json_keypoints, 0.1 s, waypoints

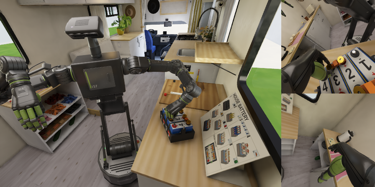R 380 -210 382, 0 -1 -100, 92 39 0, 96, tips 15 -12 123, 21 106 124, 4 106 125, -13 107 122, -28 104 102. L 283 400 133, 1 -1 -100, 2 100 -1, 10, tips 17 -30 124, 15 -65 125, 7 -44 70, -10 -42 61, -22 -40 55. Base. Camera 830 136 726, -82 12 -56, 18 98 -7
{"right": {"points": [380.1, -209.2, 501.8, 327.0, -232.8, 381.9, 433.8, -187.5, 381.8], "thumb": [15.0, -12.1, 123.1], "index": [21.1, 105.7, 124.2], "middle": [4.0, 106.3, 125.3], "ring": [-12.5, 106.7, 121.6], "little": [-28.1, 104.4, 102.2]}, "left": {"points": [281.1, 401.1, 252.8, 282.9, 415.3, 132.7, 282.2, 385.1, 132.9], "thumb": [16.7, -29.6, 123.7], "index": [14.9, -65.4, 125.3], "middle": [6.9, -44.3, 69.7], "ring": [-9.6, -42.1, 60.9], "little": [-21.6, -40.4, 55.4]}, "base": [0.0, 0.0, 0.000]}

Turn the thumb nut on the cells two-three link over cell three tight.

{"right": {"points": [380.4, -209.0, 501.8, 327.3, -232.4, 381.8, 434.1, -187.1, 381.8], "thumb": [14.9, -12.0, 123.1]}, "left": {"points": [281.7, 400.9, 253.1, 282.6, 410.5, 133.1, 282.0, 390.5, 133.1], "thumb": [15.2, -42.7, 120.3], "index": [16.9, -51.1, 121.3], "middle": [6.8, -44.3, 69.8], "ring": [-9.7, -42.0, 60.0], "little": [-21.0, -40.5, 54.6]}, "base": [-0.7, -0.4, 0.000]}
